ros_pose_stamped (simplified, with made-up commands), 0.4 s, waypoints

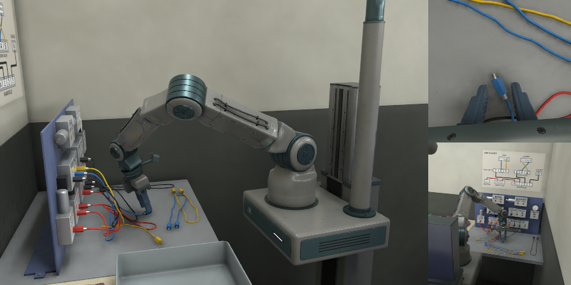R 477 -249 33, -28 -8 -96, -27 96 0, 32. Base. Camera 648 1034 555, -30 -92 -23, -95 31 -1
pose: {position: {x: 0.4767, y: -0.2485, z: 0.0330}, orientation: {x: 0.133, y: -0.980, z: 0.021, w: 0.145}}
gripper: {position: 0.0322}
base: {forward: 0.0000, left: 0.0000, turn_left: 0.000}

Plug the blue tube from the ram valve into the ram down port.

pose: {position: {x: 0.4743, y: -0.2497, z: 0.0203}, orientation: {x: 0.133, y: -0.980, z: 0.021, w: 0.144}}
base: {forward: 0.0002, left: 0.0000, turn_left: 0.000}
